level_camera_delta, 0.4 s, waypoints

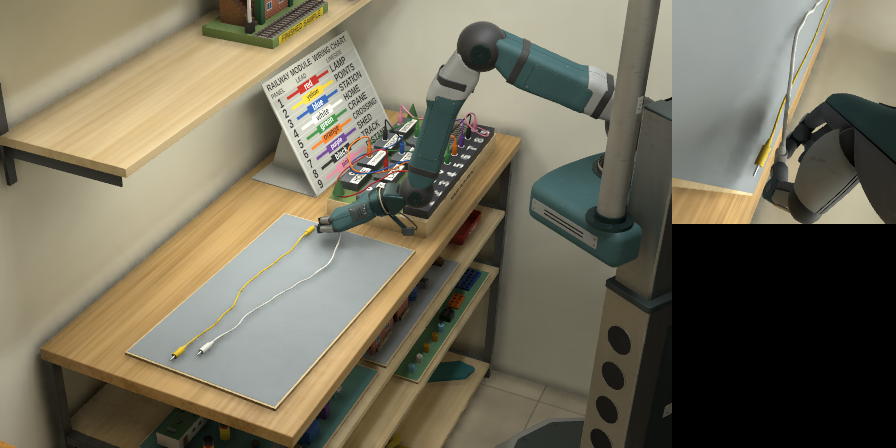R -17 1241 2040, -53 52 67, -79 0 -62, 1, tips 18 34 106, 19 56 108, 7 44 66. Base. Camera 2102, 0 52 85, 100 0 0

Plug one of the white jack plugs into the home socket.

R500494500500500500499t500503498i501497498m500500499 B500500500
